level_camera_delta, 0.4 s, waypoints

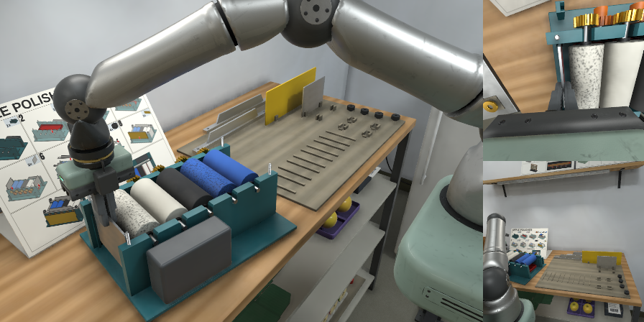R -240 459 567, 0 100 0, 76 0 65, 4. Base. Camera 1408, 0 52 86, 100 0 0

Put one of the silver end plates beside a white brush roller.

R500514500500500500496 B500500500
